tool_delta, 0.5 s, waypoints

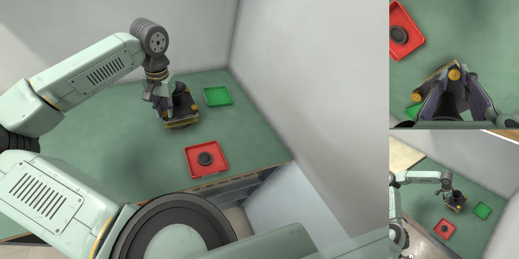R -105 402 397, 0 100 0, -96 0 28, 24. Base. Head -15 52. Camera 520, 0 79 62, 100 0 0

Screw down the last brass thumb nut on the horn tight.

R501500500502498426515 B500500500
